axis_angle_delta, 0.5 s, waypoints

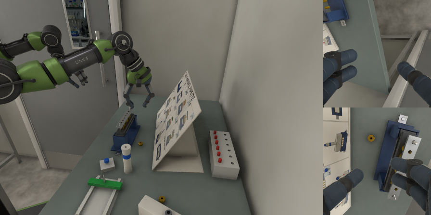R 599 -114 200, -7 2 -100, -97 21 8, 34, tips 0 -26 146, 12 25 147, -12 25 147. L 386 199 200, 50 -19 -85, -56 67 -48, 50, tips 0 34 146, 12 -33 147, -12 -33 147. Base. Camera 440 -744 533, 34 81 -47, 93 -37 2

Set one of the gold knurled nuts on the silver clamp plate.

right position: 0.1 -1.4 -12.8; rotation: 0.10 0.02 0.99 3.0; gripper: 3.4; thumb: 0.0 0.1 0.0; index: 0.0 0.0 0.0; middle: 0.0 0.0 0.0
left position: 0.0 0.0 0.0; rotation: -0.28 -0.96 0.06 0.1; gripper: 5.0; thumb: 0.0 0.0 0.0; index: 0.0 0.0 0.0; middle: 0.0 0.0 0.0
base: 0.0 0.0 0.0
